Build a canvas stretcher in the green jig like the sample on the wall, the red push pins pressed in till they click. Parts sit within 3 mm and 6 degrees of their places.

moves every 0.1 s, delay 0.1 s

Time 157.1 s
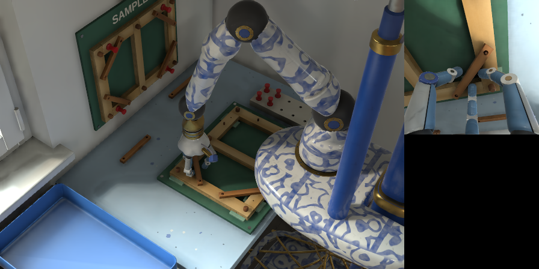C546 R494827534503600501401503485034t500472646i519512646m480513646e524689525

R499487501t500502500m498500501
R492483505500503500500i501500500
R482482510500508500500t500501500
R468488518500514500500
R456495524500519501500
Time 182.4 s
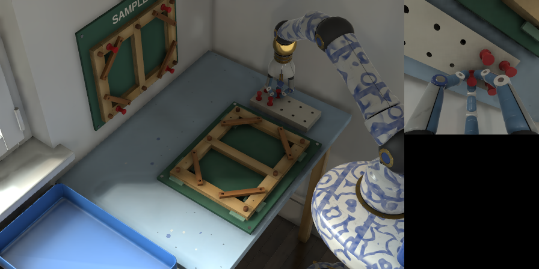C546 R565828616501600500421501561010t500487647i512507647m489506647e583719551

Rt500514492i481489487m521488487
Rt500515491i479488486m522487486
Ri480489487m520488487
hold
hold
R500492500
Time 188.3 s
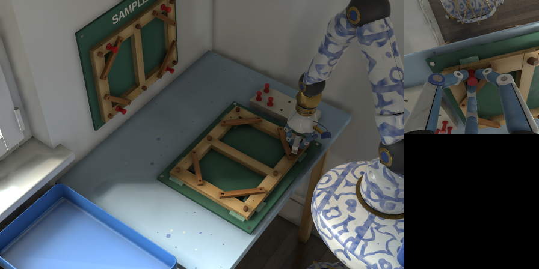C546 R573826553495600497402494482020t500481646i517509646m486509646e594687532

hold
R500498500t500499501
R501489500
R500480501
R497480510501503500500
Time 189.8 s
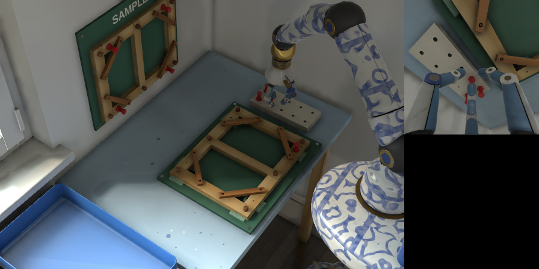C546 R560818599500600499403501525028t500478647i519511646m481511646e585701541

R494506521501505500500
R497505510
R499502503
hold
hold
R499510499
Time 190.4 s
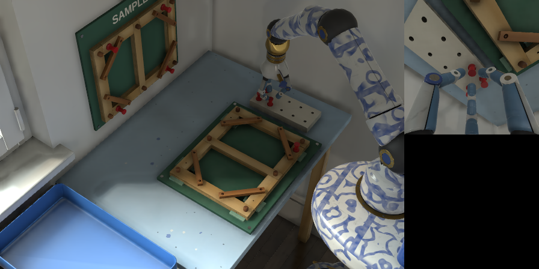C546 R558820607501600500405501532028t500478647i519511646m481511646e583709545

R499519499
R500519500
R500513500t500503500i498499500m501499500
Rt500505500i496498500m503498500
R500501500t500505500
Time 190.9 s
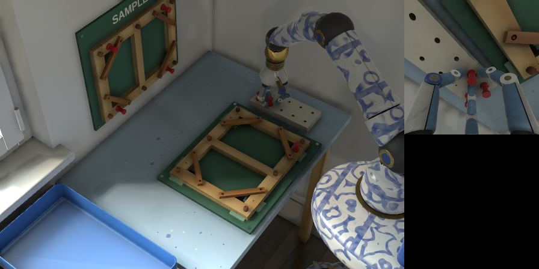C546 R557828606501600499405501531027t500479647i519511646m481511646e581714547

Rt500505500i496498500m503498500
Rt500505500i496498500m504498500
Rt500505500i496498500
Rt500505500i496498500m504498500
Rt500505500i496497500m504498500
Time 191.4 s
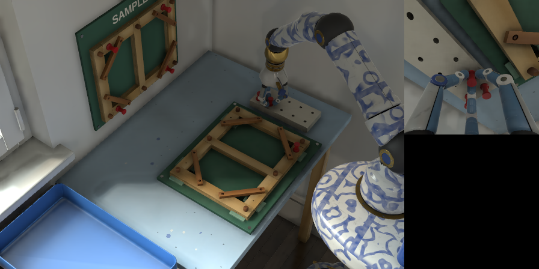C546 R557828606501600500405501531015t500486647i514508646m485509646e582713547

Rt500505500i496497500m504498500
Rt500500499i500499500m504498500
Rt500506497i494496497m505497497
Rt500514492i483490489m516491490
Rt500522487i475486481m523486482
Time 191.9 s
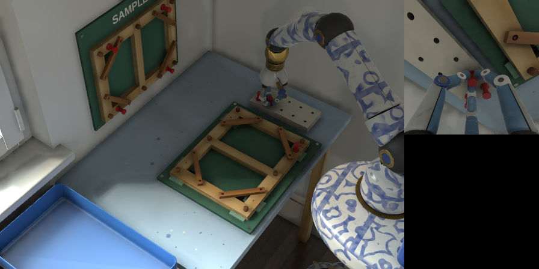C546 R557828606501600500405501531008t500489647i511506647m489507647e582713547

Rt500517490i479488486m518489487
Rt500516491
Ri481489487
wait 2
R500493500
R498485499
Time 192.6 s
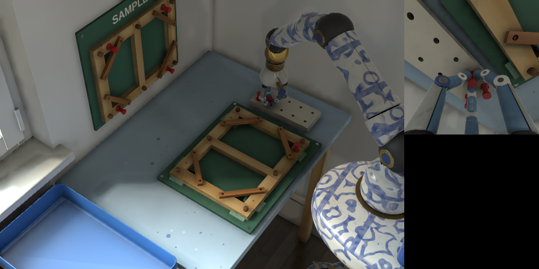C546 R557828606501600500405501531006t500491646i510506646m490506646e582713547

R492483493500501500500
R484485484500503500500
R473488474500506500500
R465492466500508500500
R460496461500510500500
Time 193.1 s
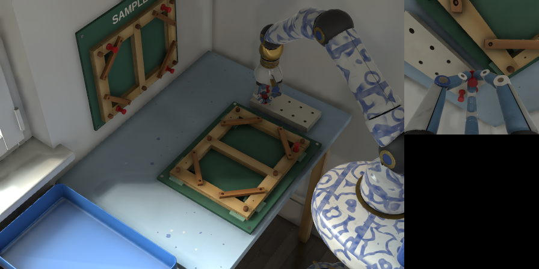C546 R548820598500600500407500538006t500491646i510506646m490506646e576706539

R458497459500511500500
R458498459499511500500t500518489i478487484m520487485
R457498459499512500500t500520488i475485482m523486483
R457497459499513500500t500522486i473484479m525485480
R458497459500512500500
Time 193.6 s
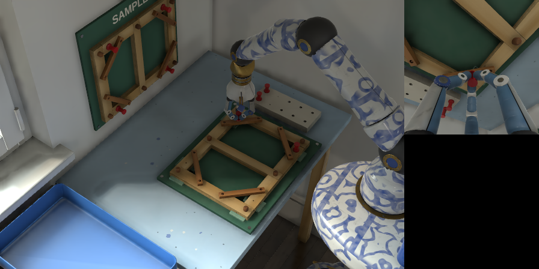C546 R524818576501600500418500557006t500491646i510506646m490506646e563704525

R458498459500512500500
R458498459499512501500
R458498460499511501500
R460498461500510500500
R463501464500509500500
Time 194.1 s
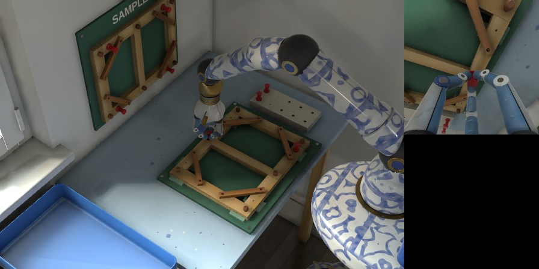C546 R500817553500600500433500574005t500491646i510506646m490506645e551707510

R468505469500507500500
R478511479500505501500t500519488i476486482m522486483
R487515488500503501500t500515491i481488486m518489488
R494510495
hold
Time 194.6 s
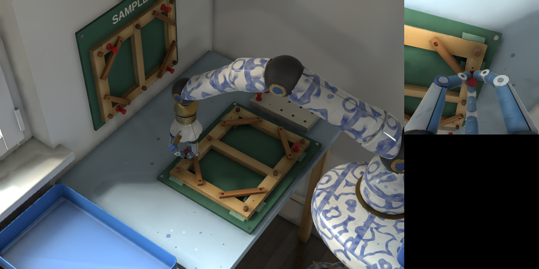C546 R487821541501600500441500581006t500491646i510506646m490506645e546714505

Ri481489487
hold
hold
R501503500499501501500
R502505500499501502500e499500499
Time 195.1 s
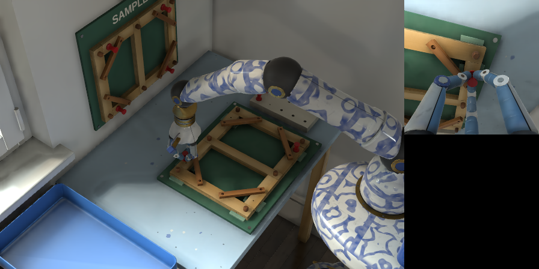C546 R487823541500600500441500581006t500491646i510506646m490506645e545714505

R502506500
R500505499
R500505500
R500505500t500517490i479488485m519488487
R500507500t500519489i477486483m522487485
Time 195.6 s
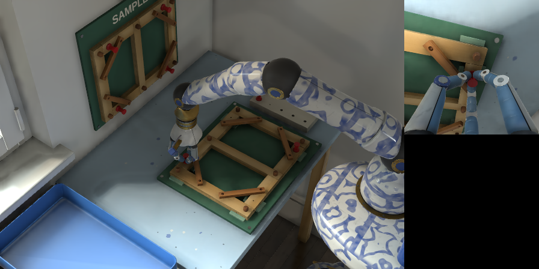C546 R487825541498600500442499581006t500491646i510506646m490506645e545715504

R500510500t500521487i475485480m524486482
R500511500t500522486i474484479m525485480
R500512500
R500511500m525485481
R500512500
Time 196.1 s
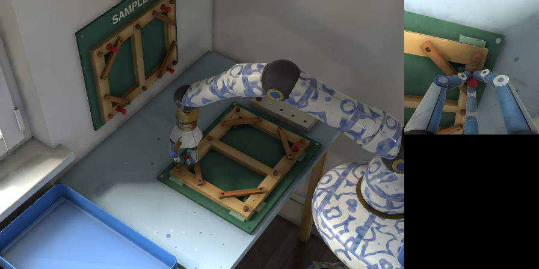C546 R487827541498600500441499581005t500491646i510506645m490506645e544716505

R500513500
R500512500
R500507500
R500502500
R500499500
R500497500
hold
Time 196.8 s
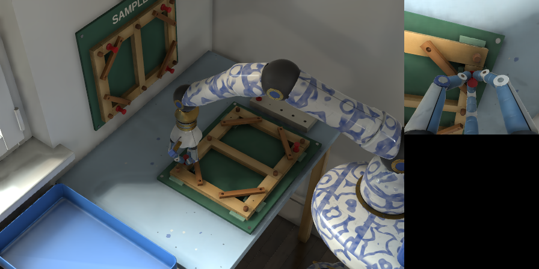C546 R487826541498600499442500581005t500491646i510506645m490506645e545716505

Rt500517490i480488486m520489486
Rt500516491i481489487m519489488
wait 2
R500500500
R500501500t500512494i485491491m515492491
Rt500504498i495497497m505497497
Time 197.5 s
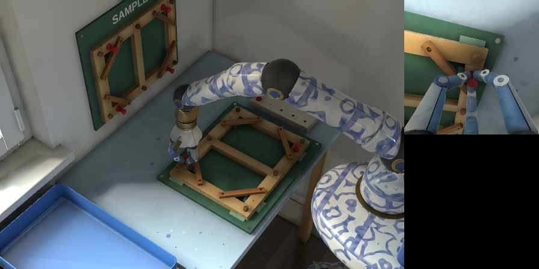C546 R487826540498600500441499581006t500491646i510506646m489506645e545716505

Rt500499500i501500500m499500500
Rt500499500i501501500m499501500
Rt500498500i501501500m499501500
Ri501501500m498501500
Rt500493500i505503500m495503500
Rt500490500i508504500m492505500
Ri506503500m494504501
Ri504502500m497502501
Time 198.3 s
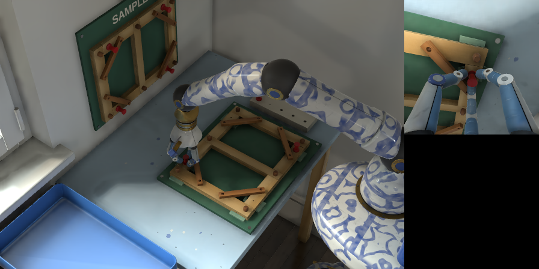C546 R487826541498600500441499581023t500481647i517510646m482510646e545716505

hold
hold
R501498500
R501488500
R501478501
R506476506500499500500
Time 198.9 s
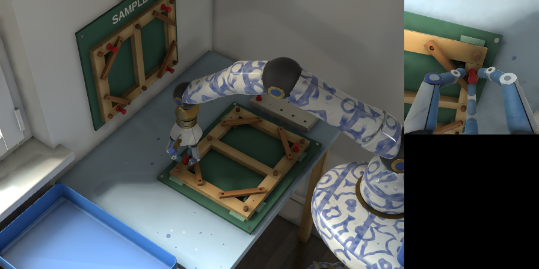C546 R487823541498600500441499581028t500478647i519511646m481511647e545714504

R512479514500498500500
R522486526500497499500
R530493536500497499500
R534497543500496500500
R536501545500495499500
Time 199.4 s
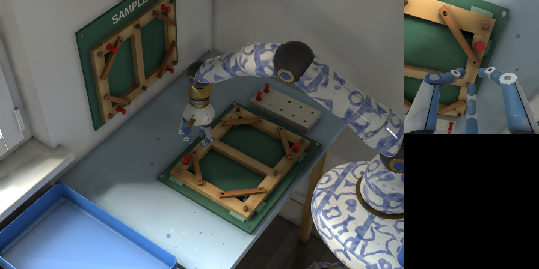C546 R499815554499600500438499578028t500478647i519511646m481511647e551706509

R537502545500495499500
R537502544500495500500
R536502545500495500500
R537502546501495499500
R537503545501495499500
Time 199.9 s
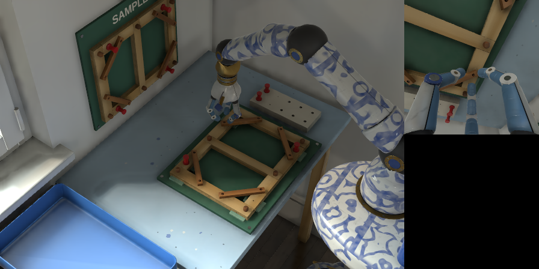C546 R522816581500600499429500571028t500478647i519511646m481511647e563707528

R536502544501495499500
R537502545500495499500
R535502544500496500500
R532503539501497500500
R527504533501497500500
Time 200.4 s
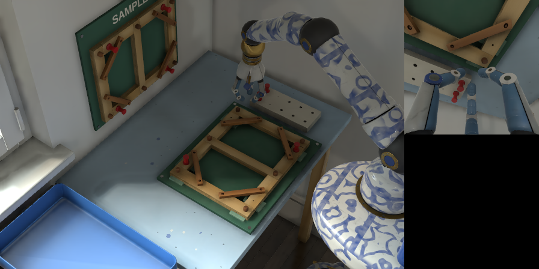C546 R542817605501600499424501565028t500478647i519511646m481511647e573713542

R520505526501498500500
R514507518
R508505508
R502501502
R500500500500499500500
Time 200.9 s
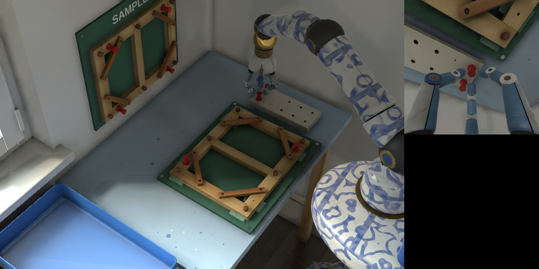C546 R548820613501600500422501563028t500478647i519511646m481511647e577718547

hold
hold
R500510500
R499520500
R499519500
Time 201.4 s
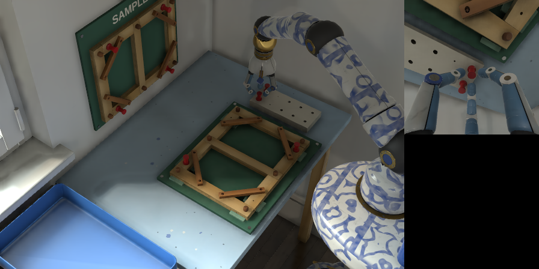C546 R548823613501600499422501562028t500478647i519511646m481511647e576719547

R500513500t500503500i498499500m503498500
Rt500505500i496498500m505497500
R500502500t500505500
Rt500505500i496498500m505497500
Rt500505500i496498500m505497500
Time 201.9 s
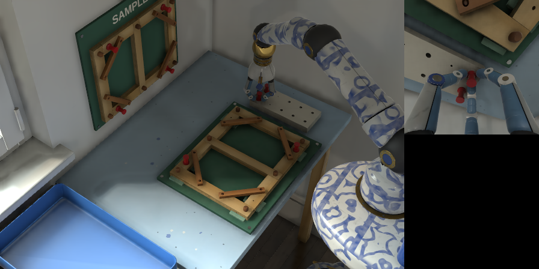C546 R548828613501600499422501562019t500483647i516509646m485509647e576723549

Rt500505500i496498500m505497500
Rt500505500i496498500m505497500
Rt500505500i496497500m505497500
Rt500500499i496497500m501499499
Rt500505497i495497497m507496496
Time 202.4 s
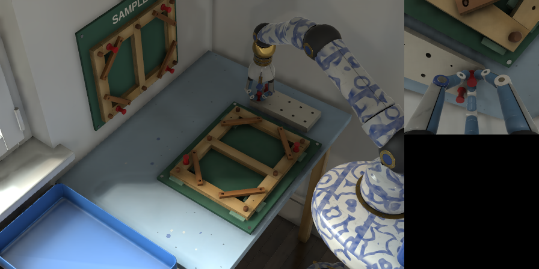C546 R548828613501600500422501562010t500488648i512507647m489507648e576723549

Rt500514492i485491490m518489488
Rt500519490i480489486m523487484
hold
Rt500516491m521486485
hold
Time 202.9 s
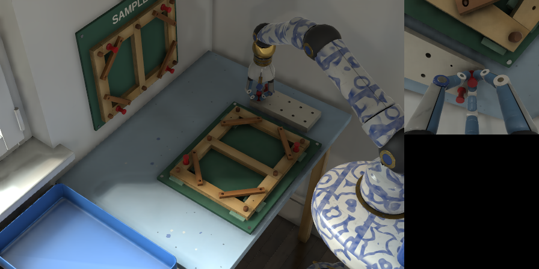C546 R548828613501600499422501562007t500489646i511506646m491507647e576723549

hold
R500492500
R499485498500499500500
R493482490500497500500
R485485480500493500500
R475489468500488500500i480491487m520485485
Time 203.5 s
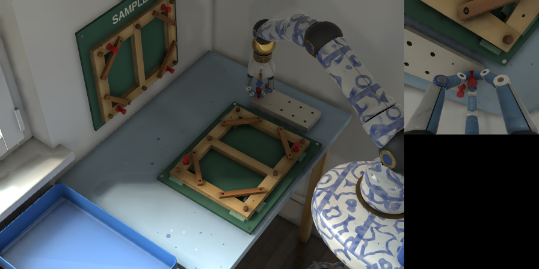C546 R547823611500600500421501561007t500489646i511506646m491507647e576719547

R468494458500484500500
R466499458500484499500e481488477
R466501465500485499500
R470505478499489500500
R477506491499494500500
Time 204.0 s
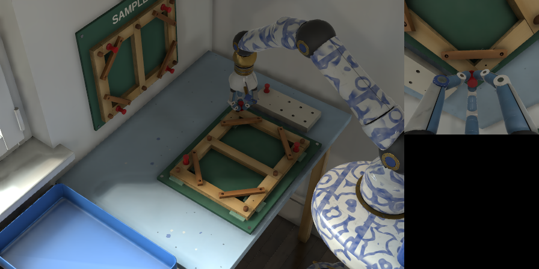C546 R528820590501600500406501535007t500489646i511506646m491507647e566712535

R488505498500497500500i479491487m520484485
R496501499500499501500
hold
hold
R501500501501500504500
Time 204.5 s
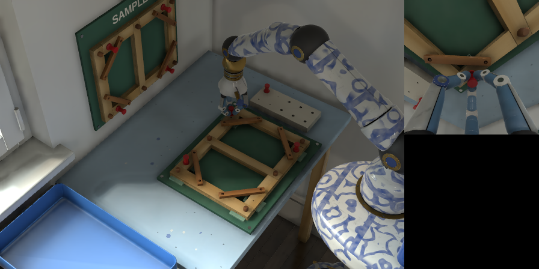C546 R524822589501600500405501531007t500489646i510506646m491506647e565714535

R502500501502500507500
R502502501
R500506501
R499507500
R500505500
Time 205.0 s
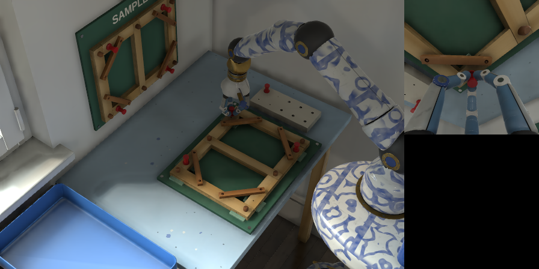C546 R524824590494600501405494531007t500489646i510506646m491506647e567712536

R501504500
R500506500t500516491i478490485m521483483
R500507500t500518489i476489482m524481480
R501509500t500520488i473487480m526480477
R501512500t500521487i472487479m528480476
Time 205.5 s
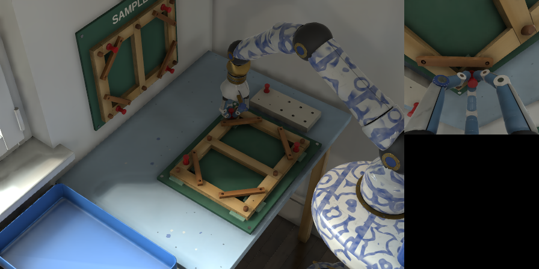C546 R524825590494600502405494531006t500490646i510506646m490506647e567713537

R501513500
R501514500t500521487i474485480m529483477
R501512500
hold
hold
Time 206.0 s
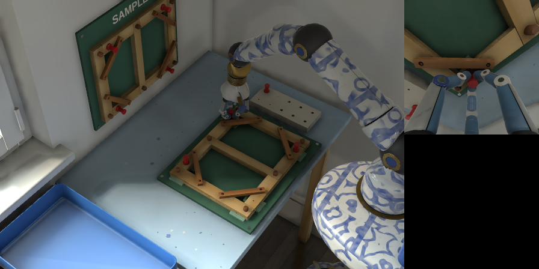C546 R524827590494600502405493531006t500490646i510506645m490506647e567714537

R500507499
R500502499
R500499499
R500497500
R500496500500500500500t500519489i476486483m526483480
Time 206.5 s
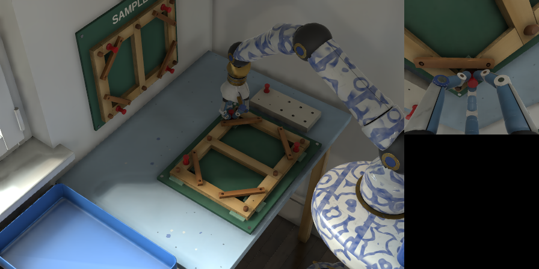C546 R524827590494600502405494531006t500490646i510506645m491507647e567714537

Rt500515492i481489488m521486485
hold
Ri481489487
Rt500516491
R500500500
R500501500t500512494i485492491m516489490
Rt500504498i495497497m506496497
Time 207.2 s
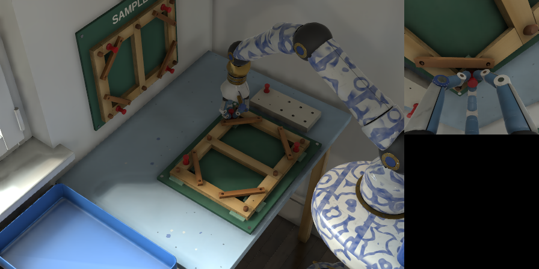C546 R524826590494600502405494531006t500489646i511506646m491507647e567713537

Rt500499500i501500500m499500500
Rt500499500i501501500m499501500
Rt500498500i501501500m498501500
Rt500498499i502501499m498501499
Rt500495499i505503499m494503499
Rt500489500i509506500m490505499
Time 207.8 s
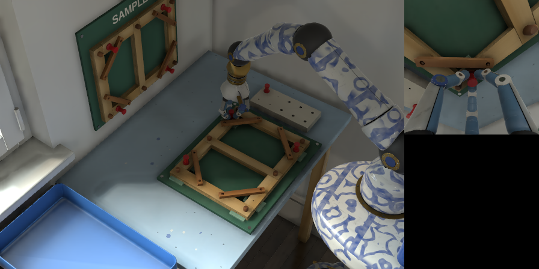C546 R524826590494600502405494531012t500486646i513507646m489508647e567713537

Ri507505501m491504500
Ri505503501
hold
hold
R500498500
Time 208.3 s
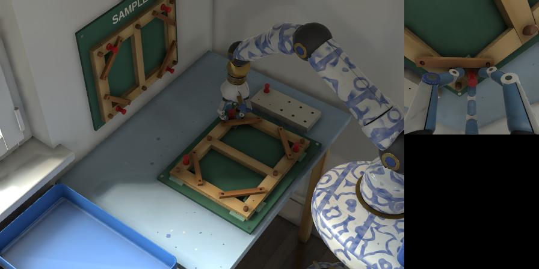C546 R524826590494600502405494531032t500476646i521512646m479512647e567713537

R500489499
R502479500t500502500i499499500m501499500
R507475506500500499500t500504498i494497498m507496497
R514478515t500502500i499499500m501499500
R525487527499501498500t500506498i493496497m508495497
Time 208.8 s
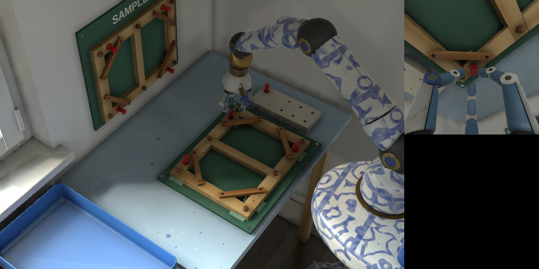C546 R527816593495600502405495531025t500478645i518510645m483510645e570708536

R534495537499502498500t500499501i502501501m498501501
R538501543499502498500
R540505543500501497500
R537506539500501498500
R532505535500501498500
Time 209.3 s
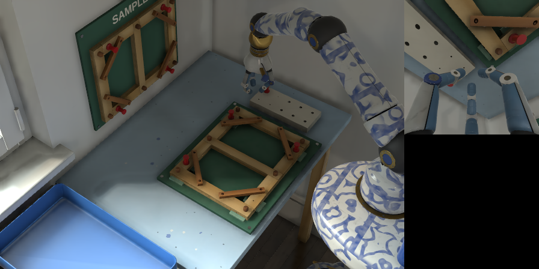C546 R548817614499600500406499534028t500478646i519511646m481511646e579717548

R525507527
R517509518500501499500
R509506509
hold
hold
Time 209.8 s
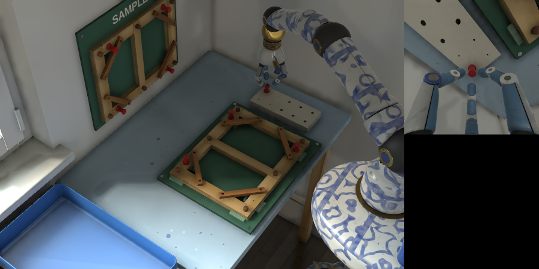C546 R556820623501600499406501535028t500478646i519511646m481511646e583725553

hold
R499510500
R499519499
R499518499
R499513500t500502500i498499500m502499500
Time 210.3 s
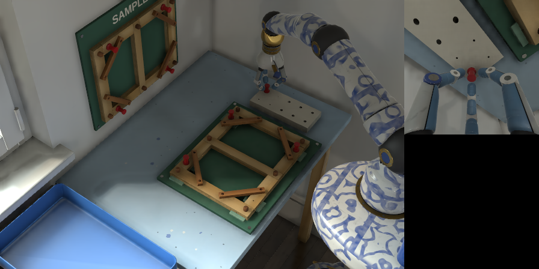C546 R556826622501600499406501535028t500478646i519511646m481511646e582728554

R500506500t500504500i496498500m504498500
hold
R500500500t500504500i496498500m504498500
Rt500504500i496498500m504498500
Rt500504500i496498500m504498500
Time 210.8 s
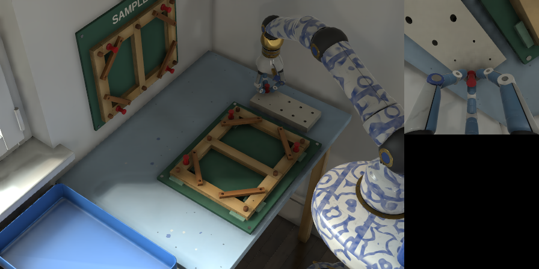C546 R556828623501600500406501535019t500482646i515509646m485509646e582729554

Rt500504500i496498500m504497500
Rt500504500i496498500m504497500
Rt500504500i496498500m504497500
Rt500500501i496497500m500499500
Rt500503498i495497497m505497497
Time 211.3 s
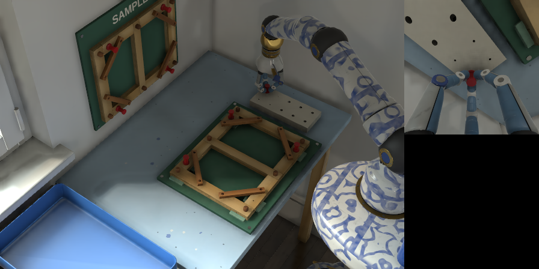C546 R556828623501600500406501535010t500487647i511506647m489506647e582729554

Rt500512493i485491490m516491489
Rt500517490i480489486m522488485
Ri481489487
Rm520489487
Rt500515492m519489487
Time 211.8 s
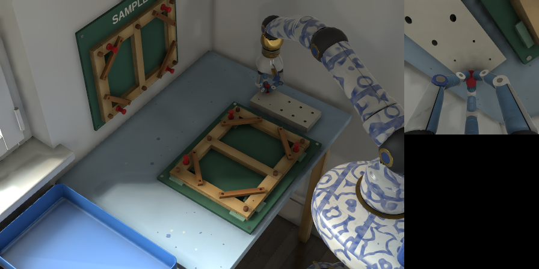C546 R556828623501600500406501535006t500488646i509505646m491505646e582729554

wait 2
R500492500
R500485498500499500500
R498483487500497500500
R495484474500495500500
R493488458500492500500
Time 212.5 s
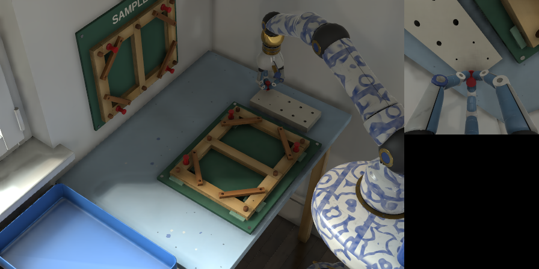C546 R555823620501600500406501533006t500488646i509505646m491505646e582724552

R492492446500489500500t500516491i480489486m520488486
R491495440500487499500t500518489i478487483m523486483e492461470
R491497438499485499500t500520488i475486481m525485481e493466469
R491498437499484500500t500521487i475485479m526484479
R491498436499483500500i475485480
